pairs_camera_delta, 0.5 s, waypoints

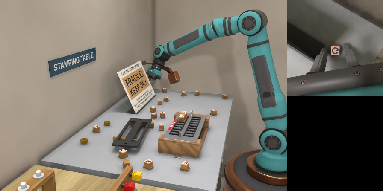R 28 -45 1846, -37 92 10, -42 -26 87, 40. Camera 527, -1 -96 -29

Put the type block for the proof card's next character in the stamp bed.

position x=+0 y=+4 z=+1 rotation rx=+0.0 ry=+0.0 rz=+0.0 grip=-26
